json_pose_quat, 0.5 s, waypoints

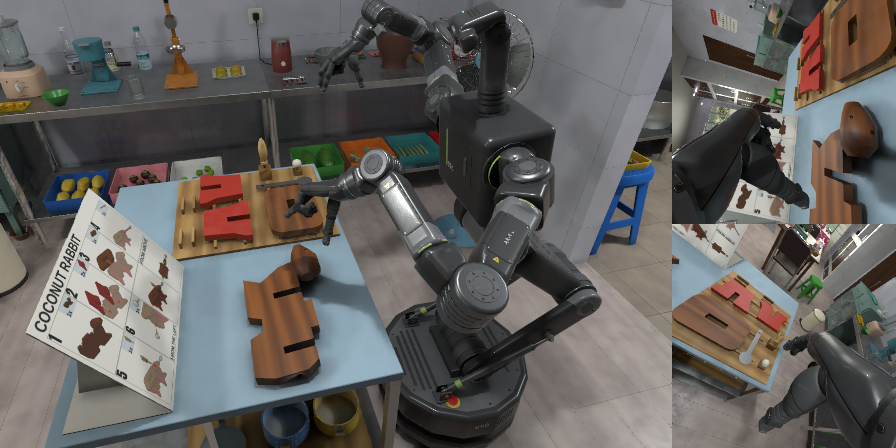R 325 -368 322, 0 0 -100, 100 0 0, 96, tips 15 -12 123, 23 106 124, 6 106 125, -10 40 66, -21 39 60. L 511 136 185, 50 20 -84, -61 77 -17, 72, tips 15 12 123, 15 -106 124, 6 -44 75, -10 -40 66, -22 -39 60. Base. Camera 593 939 772, -15 -80 -59, -98 19 -1
{"right": {"position": [0.325, -0.368, 0.322], "rotation": [0.000, 0.707, 0.707, 0.001], "gripper": 0.096, "thumb": [0.015, -0.012, 0.123], "index": [0.023, 0.106, 0.124], "middle": [0.006, 0.106, 0.125], "ring": [-0.010, 0.040, 0.066], "little": [-0.021, 0.039, 0.060]}, "left": {"position": [0.511, 0.136, 0.185], "rotation": [0.279, -0.338, 0.899, 0.008], "gripper": 0.072, "thumb": [0.015, 0.012, 0.123], "index": [0.015, -0.106, 0.124], "middle": [0.006, -0.044, 0.075], "ring": [-0.010, -0.040, 0.066], "little": [-0.022, -0.039, 0.060]}, "base": [0.000, 0.000, 0.000]}

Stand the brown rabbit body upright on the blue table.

{"right": {"position": [0.325, -0.368, 0.323], "rotation": [0.001, 0.707, 0.707, 0.000], "ring": [-0.010, 0.040, 0.067]}, "left": {"position": [0.486, 0.212, 0.109], "rotation": [0.425, -0.056, 0.903, 0.013], "index": [0.016, -0.106, 0.124], "middle": [0.006, -0.043, 0.075], "little": [-0.021, -0.039, 0.061]}}
